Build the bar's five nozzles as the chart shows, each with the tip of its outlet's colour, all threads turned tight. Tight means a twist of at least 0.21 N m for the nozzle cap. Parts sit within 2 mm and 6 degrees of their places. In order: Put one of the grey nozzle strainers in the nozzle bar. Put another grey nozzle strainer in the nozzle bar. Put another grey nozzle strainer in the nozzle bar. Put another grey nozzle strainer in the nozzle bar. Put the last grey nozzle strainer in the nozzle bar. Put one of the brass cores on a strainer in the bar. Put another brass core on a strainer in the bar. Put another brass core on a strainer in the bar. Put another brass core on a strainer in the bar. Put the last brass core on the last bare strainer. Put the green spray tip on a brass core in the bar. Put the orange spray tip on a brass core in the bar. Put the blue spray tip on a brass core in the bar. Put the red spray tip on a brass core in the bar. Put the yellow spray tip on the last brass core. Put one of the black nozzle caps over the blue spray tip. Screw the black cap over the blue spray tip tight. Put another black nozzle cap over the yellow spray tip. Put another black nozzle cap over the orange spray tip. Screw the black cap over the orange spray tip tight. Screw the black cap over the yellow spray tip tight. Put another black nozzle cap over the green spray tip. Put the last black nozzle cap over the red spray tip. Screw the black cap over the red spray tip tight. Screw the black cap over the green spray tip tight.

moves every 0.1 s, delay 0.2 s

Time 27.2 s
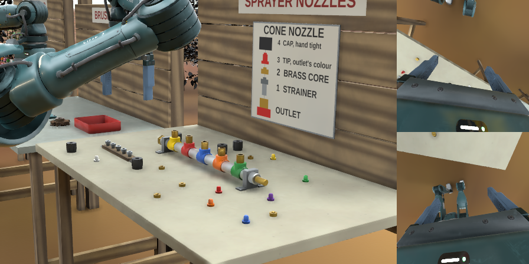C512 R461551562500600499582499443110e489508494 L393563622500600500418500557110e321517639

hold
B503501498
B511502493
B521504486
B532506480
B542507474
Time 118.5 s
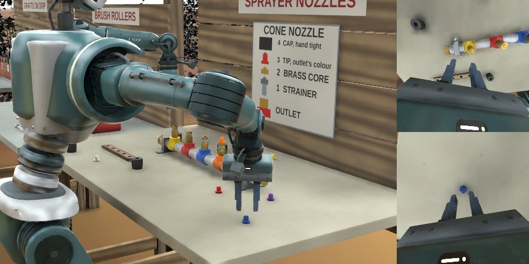C512 R527619573502598517400500510028e509541495 L471588736500600500516500401033e398526724

R499505501
R497510502
R498512501
R499512500
R500509500
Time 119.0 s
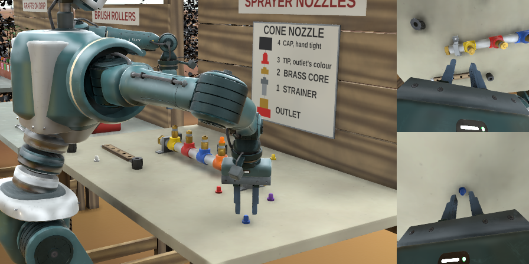C512 R527621574502598517400500510028e510541495 L471588736500600500516500401033e398526724

R500505500
hold
hold
hold
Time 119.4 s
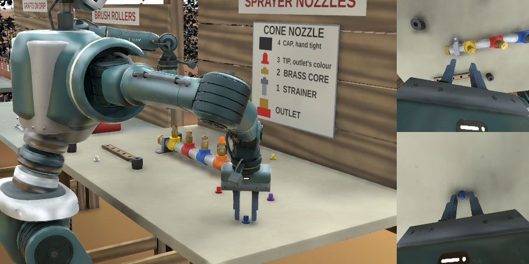C512 R527625574502598517400500510028e511542496 L471588736500600500516500401033e398526724

R500500500500500500472
hold
hold
hold
hold
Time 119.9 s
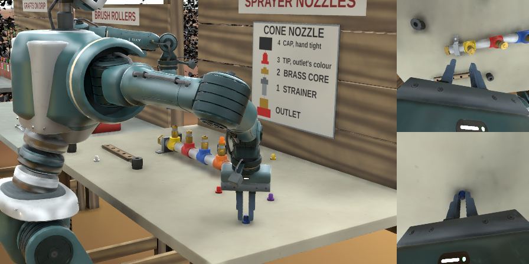C512 R527625574502598517400500510012e511542497 L471588736500600500516500401033e398526724

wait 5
R500496501
R500489503
R498484513
R494483530
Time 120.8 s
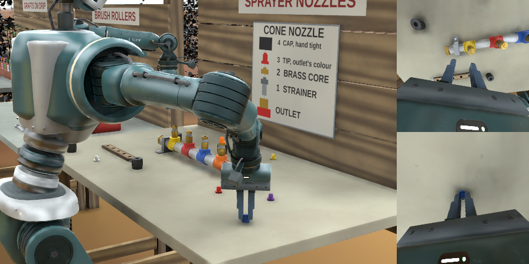C512 R527623574502598517400500510011e511542496 L471588736500600500516500401033e398526724

R491484544
R490484550
R490485551
R490485551501500501500
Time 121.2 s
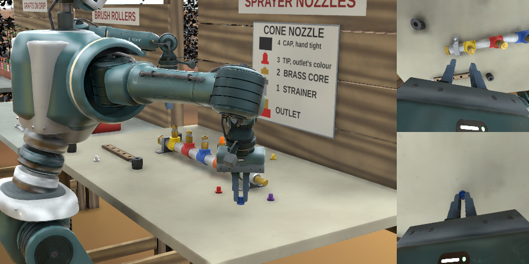C512 R524616588502599517400500510011e518540505 L471588736500600500516500401033e398526724

R490485552e522490551
R490485552e518488554
R490484552
R489484551
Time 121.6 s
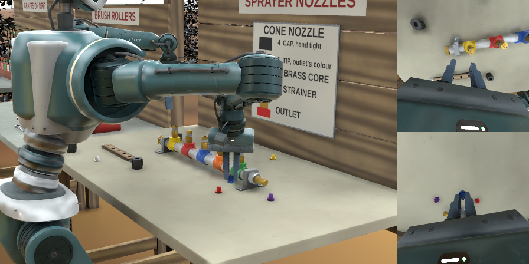C512 R519610610501599517400500510011e529536527 L471588736500600500516500401033e398526724

R489485551
R490485551
R490485551
R490485551e494493549
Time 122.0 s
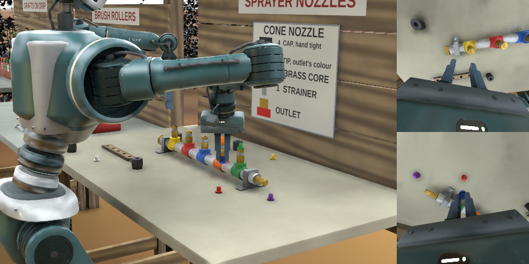C512 R514603632502599517400500510011e533532550 L471588736500600500516500401033e398526724

R490485551e490492549
R491484551
R491484551
R490485551
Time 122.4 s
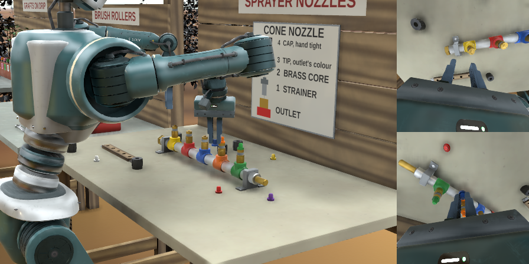C512 R509597655502599517400500510011e530529572 L471588736500600500516500401033e398525724

R490486550
R490486549
R492494542
R494507532
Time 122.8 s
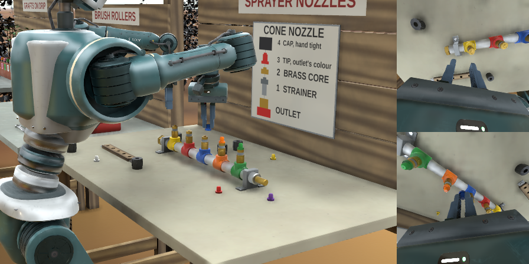C512 R505590676502599517400500510011e521529592 L471588736500600500516500401033e398526724

R497515520
R500516508
R501511501
hold
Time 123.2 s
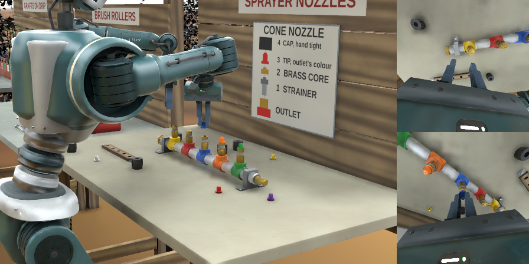C512 R502593689502599517400500510011e512532605 L471588736500600500516500401033e398526724

R500501500
hold
hold
R502502504
R502504507
